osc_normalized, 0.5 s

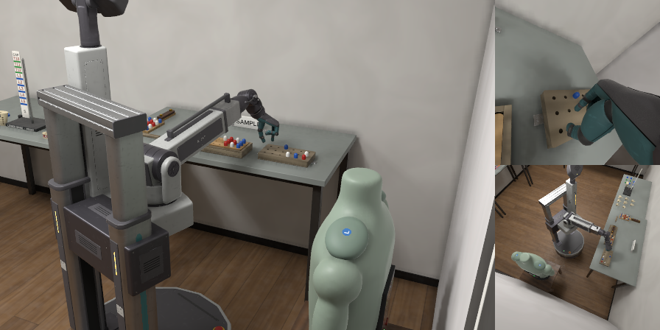R 704 48 867, -1 1 -100, 91 -42 -1, 11, tips 14 26 122, 15 69 123, 7 36 87, -9 31 77, -18 32 69. Base. Camera -931 -1347 1673, 67 62 -40, 69 -73 2

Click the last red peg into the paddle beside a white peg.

[0.185, -0.710, -0.005, 0.000, 0.000, 0.000, 0.77, 0.000, 0.000, 0.000, 0.000, 0.000, 0.000, 0.000, 0.000, 0.000, 0.000, 0.000, 0.000, 0.005, -0.002, -0.001, 0.000, 0.000, 0.000]
